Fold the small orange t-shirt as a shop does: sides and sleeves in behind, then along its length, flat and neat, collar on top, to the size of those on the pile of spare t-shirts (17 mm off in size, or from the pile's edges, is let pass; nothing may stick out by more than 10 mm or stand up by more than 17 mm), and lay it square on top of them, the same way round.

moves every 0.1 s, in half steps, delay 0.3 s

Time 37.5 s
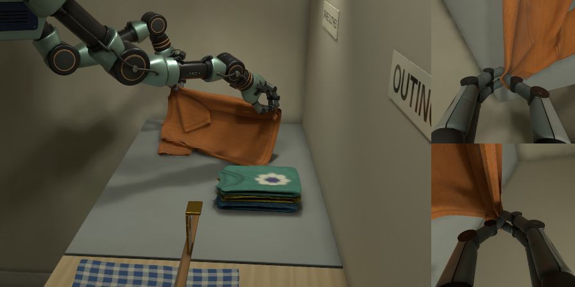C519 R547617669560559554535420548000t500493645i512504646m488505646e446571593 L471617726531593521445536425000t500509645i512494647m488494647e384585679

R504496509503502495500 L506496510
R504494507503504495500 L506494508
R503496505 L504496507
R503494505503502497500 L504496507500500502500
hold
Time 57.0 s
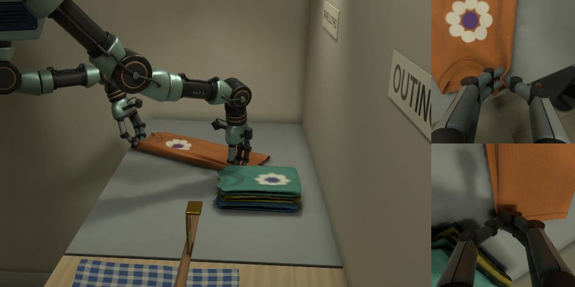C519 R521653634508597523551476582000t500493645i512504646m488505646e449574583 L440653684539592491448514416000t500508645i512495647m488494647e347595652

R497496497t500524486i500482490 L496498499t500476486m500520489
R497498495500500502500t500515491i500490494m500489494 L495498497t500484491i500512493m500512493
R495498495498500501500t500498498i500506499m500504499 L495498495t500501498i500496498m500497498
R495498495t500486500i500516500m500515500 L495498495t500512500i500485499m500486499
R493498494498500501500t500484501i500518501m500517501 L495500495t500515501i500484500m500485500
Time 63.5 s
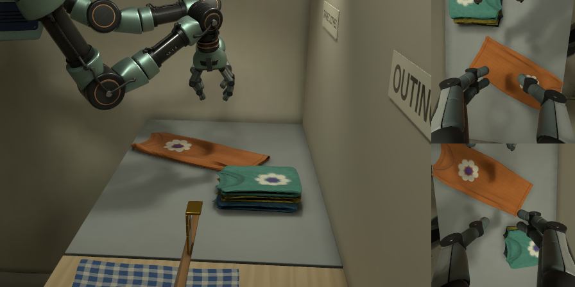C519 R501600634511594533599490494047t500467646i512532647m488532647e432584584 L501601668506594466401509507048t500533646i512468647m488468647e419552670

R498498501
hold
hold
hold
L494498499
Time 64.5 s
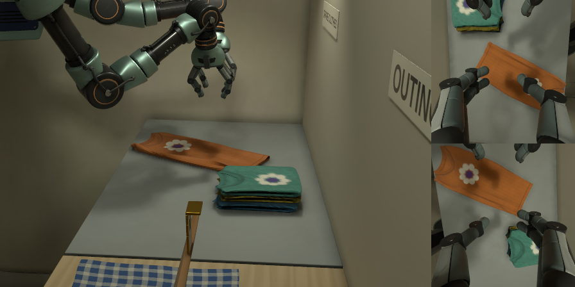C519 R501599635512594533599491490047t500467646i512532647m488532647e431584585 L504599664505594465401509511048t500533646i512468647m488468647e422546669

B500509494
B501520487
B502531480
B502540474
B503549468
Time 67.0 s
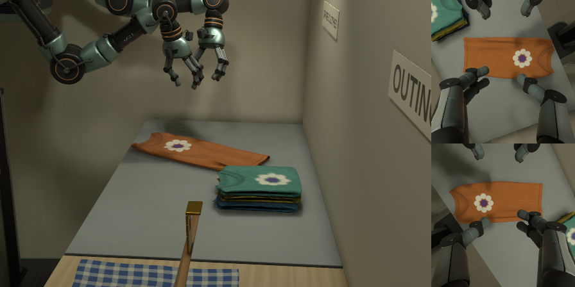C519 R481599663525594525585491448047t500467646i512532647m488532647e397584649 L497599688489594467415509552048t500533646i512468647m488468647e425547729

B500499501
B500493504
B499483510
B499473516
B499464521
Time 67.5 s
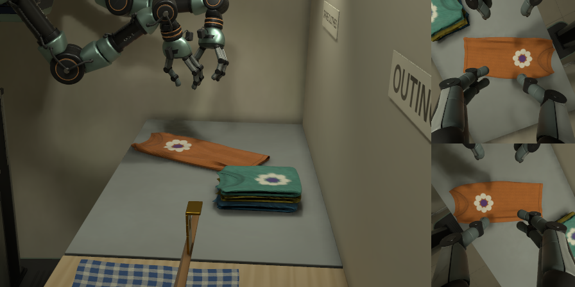C519 R481599663525594525585491448047t500467646i512532647m488532647e397584649 L497599689489594467415509552048t500533646i512468647m488468647e425547728

B499455526
B498447532
B499440536
B499436538
B499432541
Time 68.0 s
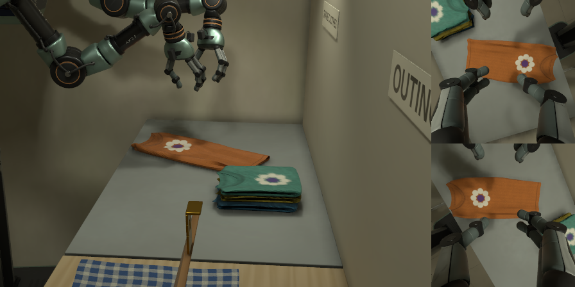C519 R483599656523594526589491454047t500467646i512532647m488532647e400584637 L497599683492594466412509546048t500533646i512468647m488468647e423547719

B499430542
B499428543
B499430542
B499433541
B499435539
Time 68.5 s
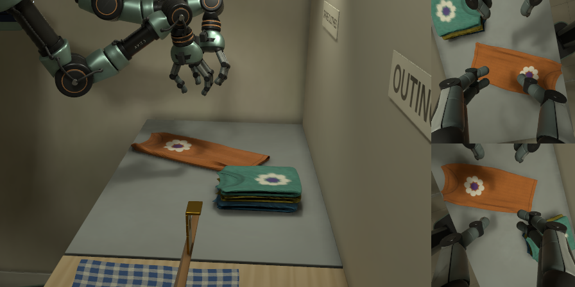C519 R488599642519594529594491468047t500467646i512532647m488532647e409584613 L498599670497594465406509532048t500533646i512468647m488468647e420546696

B499439537
L496498499 B499447531
B499453528
B499461523
B499472518
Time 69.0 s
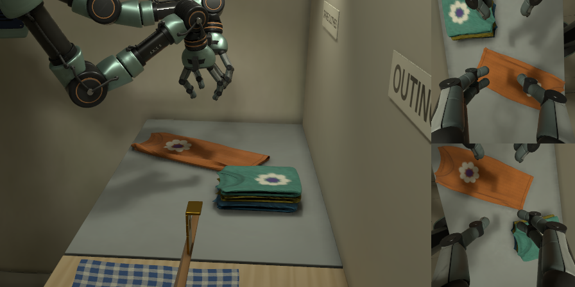C519 R496599629514594532598491482047t500467646i512532647m488532647e421584589 L501599659502594465402509519048t500533646i512468647m488468647e420546673

B499482511
B499491506
hold
hold
hold
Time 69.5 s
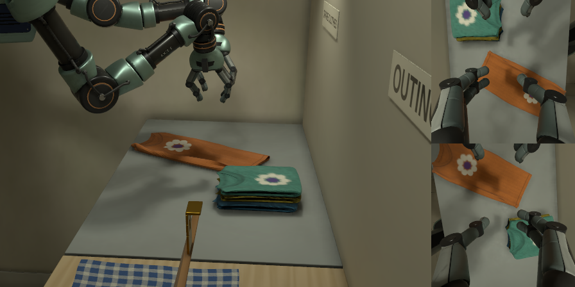C519 R500599624512594533599491488047t500467646i512532647m488532647e429583577 L503599653504594466401509512048t500533646i512468647m488468647e422547661

hold
hold
R499500498 L497500497
R498510500e504512501 L496510501e503508503
R496528501e504528501 L494526500e503524503
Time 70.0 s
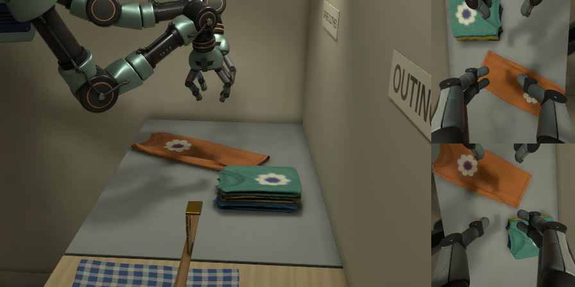C519 R500599625512594533599491488047t500467646i512532647m488532647e429584576 L503599654504594465401509512048t500533646i512468647m488468647e421547661

R498542501e502540500 L496542501e501536502
R498552501e500544498 L498552500e503538505
R498552500e500546498 L496552499e503538505
R498542500e502542499 L496542499e501538502
R496538499e504542499 L496538499e501538502
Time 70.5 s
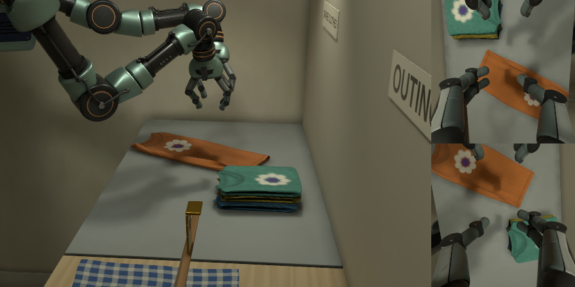C519 R500606625512594533599491488047t500467646i512532647m488532647e429589576 L503606654504594465401509512048t500533646i512468647m488468647e421552660

R496540499e504542501 L496540501e503538503
R496536499e506542501 L496536501e501538502
R498522500e508532502 L496522499e501530502
hold
hold
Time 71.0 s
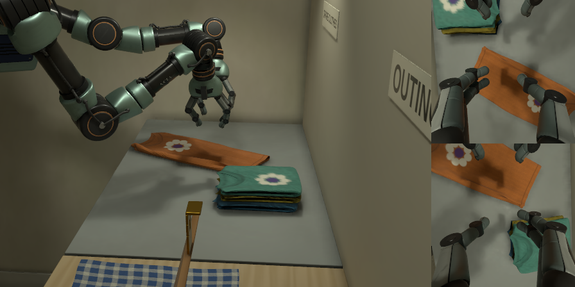C519 R499618625512594533599491488047t500467646i512532647m488532647e429601576 L503618654504594465401509512048t500533646i512468647m488468647e421563661

hold
hold
hold
R502498499498496500500t500506500i500492500m500494500 L486498515500496500500t500492500i500507500m500508500
R507498498496490499500i500489500 L474498530500490500500t500497500i500502500m500502500
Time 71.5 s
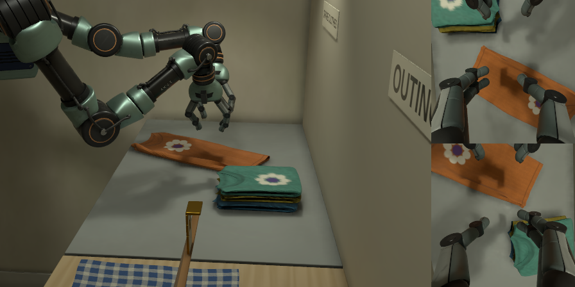C519 R499620624512594533599491488047t500467646i512532647m488532647e429605576 L503620654504594465401509512048t500533646i512468647m488468647e422568660

R509496498497488497500i500495500 L462500542500486500500t500489497i500508498m500508498
R508498500497486497500t500506500i500495500m500494500 L460500543500486500500t500495500i500505500m500505500
R510498501496484499500t500503499m500498499 L458500545500484500500
R513498499494484499500t500510497i500492498m500492498 L459502545501482502500t500498501i500503501m500503501
R515500500495482497500t500503499i500498499m500497499 L457504547501482502500t500497500i500502500m500502500
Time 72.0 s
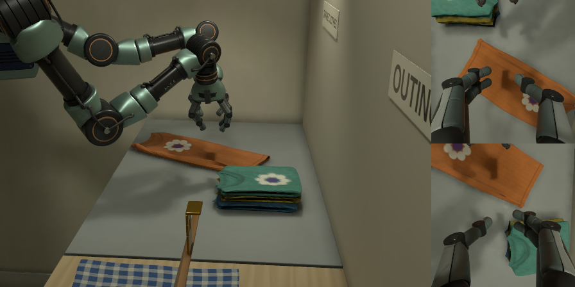C519 R501620624511594532599490495035t500473646i512524647m488526647e431604576 L498620660507594466401509505035t500526644i512474646m488474646e418575661

R513502499495480497500t500508498i500494498m500493499 L455504548500482500500t500488496i500509497m500509497
R513502499495480497500t500499501i500500501m500500501 L451504545500480500500t500497499i500503499m500503499
R512504501493480496500t500497501i500502501m500501501 L452506543500478502500t500492498i500506499m500507499
R514504502493480496500t500496502 L451508539500478502500t500506502i500497502m500497502
R514506502494478499500 L451510537500478500500
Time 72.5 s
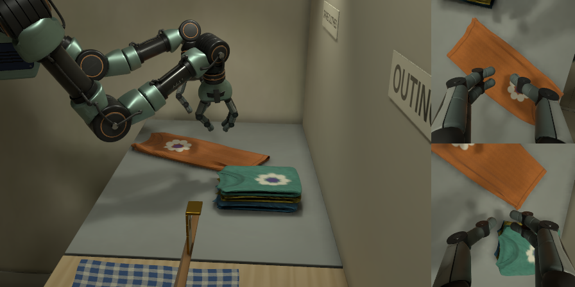C519 R505620624508595529599488510022t500480644i512519646m488520646e436602576 L488621671512594467401509490025t500520645i512478646m488479646e409587664

R516508502494478499500 L452510535502478500500
R515510504493476496500 L450512533501476502500
R515512506493476496500 L452512527500476502500
R513514505493476496500 L452516525500476500500
R513516505493478496500 L456516520500476500500
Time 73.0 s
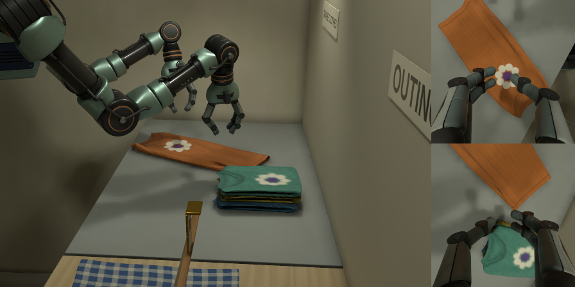C519 R509623625505597524594488532026t500478646i512521646m488521646e441598577 L475624683518594471405508469025t500522645i512479647m488480647e398597668

R513516507493478496500 L457518514500476502500
R513518507493476496500 L457518507501476502500
R513520507493476496500 L458520504502476500500
R512522509495478497500 L461520500500476500500
R512522509495478497500 L462522496500476500500
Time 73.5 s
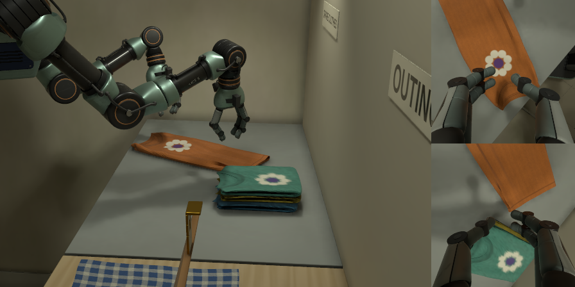C519 R513627627503598518585488552026t500478646i512521646m488521646e444595579 L463628689523594476415507448026t500522645i512479647m488479647e386605671

R512522509495478497500 L465522491500478502500
R510522511495480497500 L468522488500478502500
R508522510495480497500 L469522484502478500500
R508524510493480496500 L470524482502480500500
R508522508495482497500 L474522481500482500500
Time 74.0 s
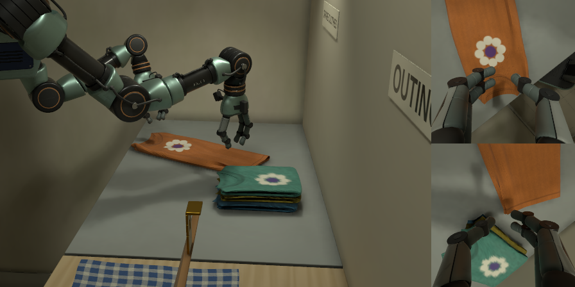C519 R517633629502599513573489567026t500478646i512521646m488521646e447591582 L455634688527594481426507433026t500522645i512479647m488479647e373611668

R506522510495484497500 L476520479500482500500
R506520510495484497500 L479520478500484500500
R506518510497484497500 L481518477500486500500
R504518507499488498500 L483516479500486500500
R503516505499490498500 L485514480500488500500
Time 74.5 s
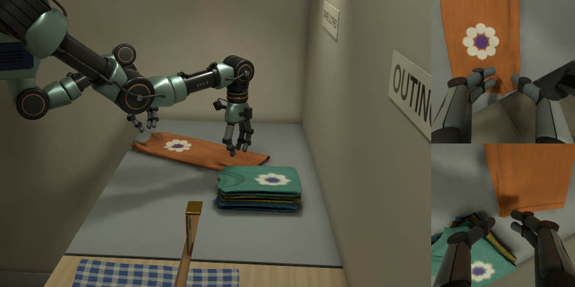C519 R519640632503600508559492580026t500478646i512521646m488521646e450587585 L447641684530595487441508420026t500522645i512479647m488479647e364615659

R500508502498494500500 L491508487
hold
hold
R498498500
hold
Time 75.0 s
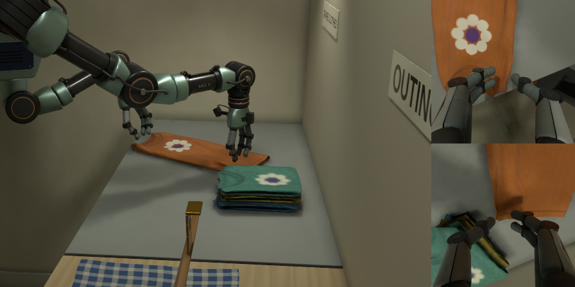C519 R520644634503600506551493586026t500478646i512521646m488521646e452583587 L444644679531595490449508415026t500522645i512479647m488479647e360616650

hold
hold
L500498500
hold
hold
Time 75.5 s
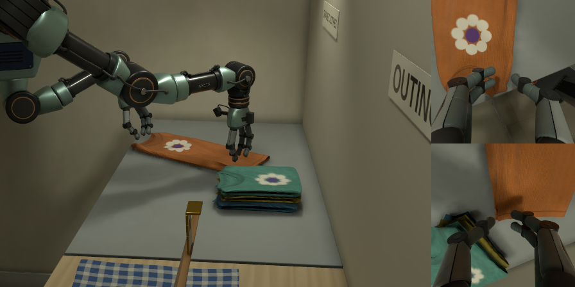C519 R520644634503600506551493586026t500478646i512521646m488521646e452583587 L444644680531595490449507415026t500522645i512479647m488479647e360616650

hold
R498504500 L498504500501500502500
R500510502 L500510500503498503500
R500514502 L500516502
R500516502498500500500 L500518502504500501500
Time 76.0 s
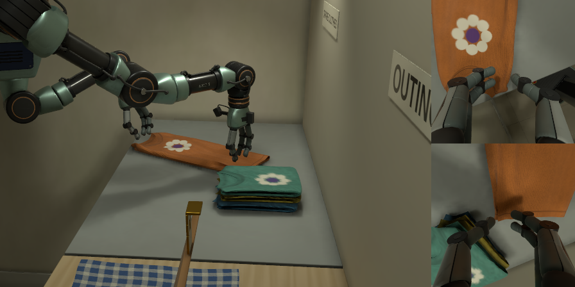C519 R521645634503600506551493586026t500478646i512521646m488521646e452583587 L444644680531595490449507415026t500522645i512479647m488479647e360615650

R498520501 L499520504505500503500
R499518504 L500520502505500503500
R500518502 L500520502504500501500
R500518502500500500500 L500518502504500501500
R498516501 L499516504503500503500
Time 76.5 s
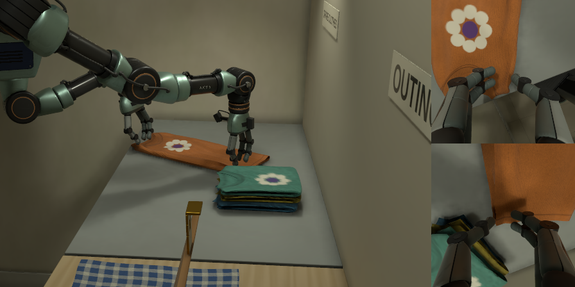C519 R521650635503600505551494586026t500478646i512521646m488521646e453581588 L444649681528596493449509414026t500522645i512479647m488479647e360615649

R498512501 L500514502503500503500
hold
R498498500500500500500
hold
hold
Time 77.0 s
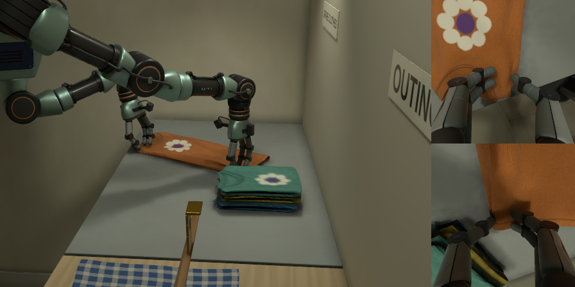C519 R521654636503600505551494586026t500478646i512521646m488521646e455577589 L445654682526596496449510415026t500522645i512479647m488479647e361615648

R497498497
R497500497 L498500500
R497502497 L500504498
R497504497 L500504498
R499504498 L500504500
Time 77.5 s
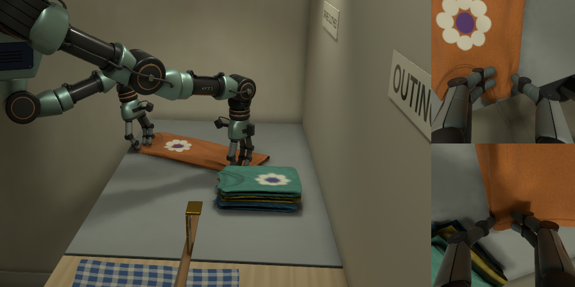C519 R521654636503600505551495586026t500478646i512521646m488521646e456576589 L445654682526596496449511415026t500522645i512479647m488479647e361615647

R497504497 L500504500
R496504499 L500504500
R496504499 L500504498
R497502497 L500504498
R495504497m500501500 L500504498
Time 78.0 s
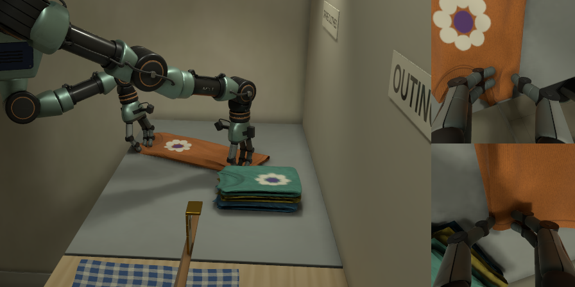C519 R521656636503600505551494586026t500478646i512521646m488521646e457574589 L445656682526596496449511415026t500522645i512479647m488479647e361615648

Rt500499500 Lt500501501m500499500
L500506500
hold
hold
L498504500
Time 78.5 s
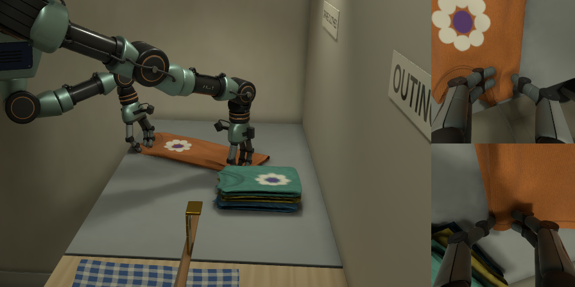C519 R521656636503600505551494586025t500479645i512521646m488521646e458571590 L445656681526596496449511415026t500522645i512479647m488479647e361615648

Rt500498500 Lt500502501
Rt500498501 Lm500499500
R495504497t500497501
hold
Rm500501501
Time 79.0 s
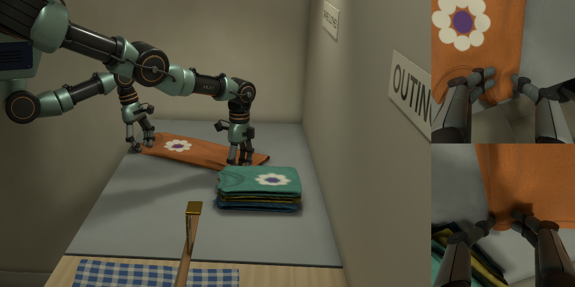C519 R521656636503600505551494586025t500478645i512521646m488521646e458571590 L445656681526596496449511415025t500522645i512479647m488479646e361615648

Rt500501501i500497501m500498501 Lt500498501i500504500m500502500
Rt500503500i500495500m500496500 Lt500496500i500505500m500504500
Rt500504501m500495500 Lt500495500i500505500
Rt500505500i500494499m500494499 L500506500t500495500i500505500m500504500
R495506497t500504500i500494500m500495500 Lt500496500i500505500m500504500
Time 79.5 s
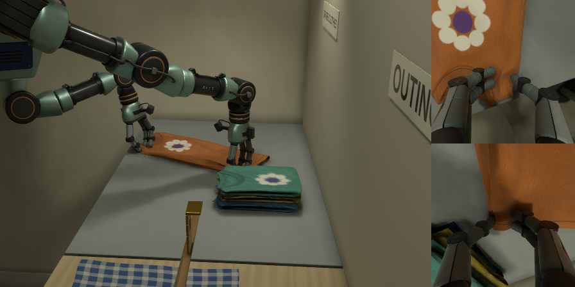C519 R521656636503600505551494586024t500479645i512520647m488521647e458572590 L445656681526596496449510415024t500521645i512480647m488480646e361615648

Rt500505500m500495500 Lt500496501i500505500m500504501
Rt500504500i500495500m500495500 Lt500496501i500505500m500504501
Rt500504500i500494500m500495500 Lt500496500i500506500m500505500
R495506497t500505500i500494500m500495500 Lt500495500i500506500m500506500
Ri500494500m500495500 Lt500494500i500506500m500506500
